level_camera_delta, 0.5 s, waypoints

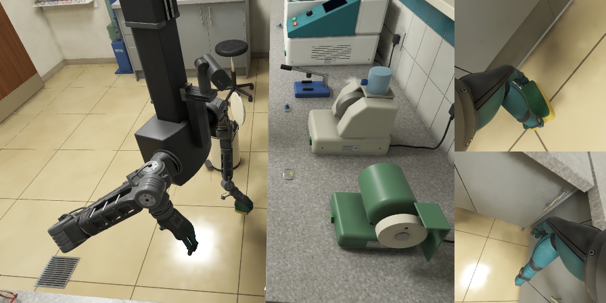R -227 811 546, -31 94 13, 85 34 -39, 96, tips 15 -12 123, 21 106 124, 4 106 125, -13 107 122. L -27 1567 1248, -1 99 12, -91 -6 41, 80, tips 16 2 124, 21 -93 125, 4 -92 125, -13 -88 121. Base. Camera 1663, -5 65 76, 100 8 0

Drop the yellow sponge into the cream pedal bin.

R500500499500500500500t500500500i500500500r500500500 L499501499500500500485t499495500i500503500m500501500r500502500 B500500500
